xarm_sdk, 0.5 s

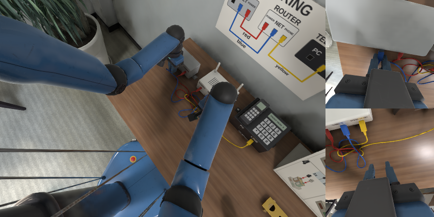R 470 0 103, 0 0 -100, 2 -100 0, 33. L 542 311 41, 1 0 -100, 1 -100 0, 14. Base. Camera 199 -70 754, 22 30 -93, 81 -59 0
right.set_servo_cartesian([470.3, 0.2, 102.7, -179.9, -0.1, 0.9])
right.set_gripper_position(298)
left.set_servo_cartesian([542.2, 311.3, 40.8, 179.9, -0.8, 0.5])
left.set_gripper_position(126)
base.move(0.0, 0.0, 0.0)

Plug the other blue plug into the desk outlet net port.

right.set_servo_cartesian([470.3, 0.5, 102.7, -179.9, -0.1, 0.9])
left.set_servo_cartesian([547.1, 314.5, 42.6, 179.9, -0.1, 0.5])
left.set_gripper_position(0)
base.move(0.1, 0.0, 0.0)
